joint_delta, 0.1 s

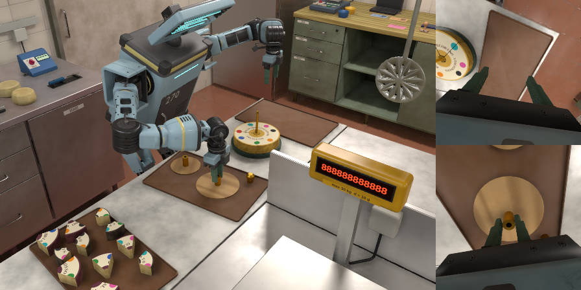R joints 108 54 -93 108 86 -85 54, 475 -276 46, 1 0 -100, 0 100 0, 27. L joints 127 65 -85 119 105 -102 55, 406 311 211, 0 0 -100, 1 100 0, 81. Torso joints 444. Base. Camera 1150 -1347 1003, -45 71 -54, 85 53 -1

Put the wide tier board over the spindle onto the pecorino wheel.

R500500500500500500500487 B500500500
